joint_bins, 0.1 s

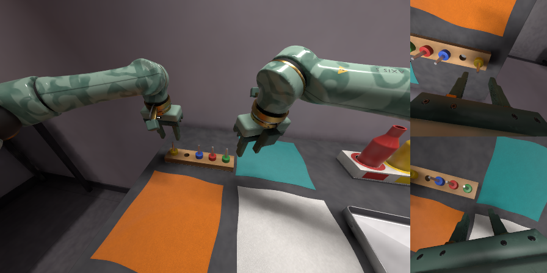R joints 126 24 -92 100 -114 101 18, 541 -44 983, 23 11 -97, 46 -89 1, 43. L joints 123 44 -95 98 124 -105 88, 597 219 962, 26 0 -97, 0 100 0, 47. Torso joints 184. Base. Camera 225 17 1234, 81 16 -57, 20 -98 0

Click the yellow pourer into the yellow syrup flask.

128 128 128 128 128 128 128 100 125 128 128 129 124 131 128 101 128 128 128 128
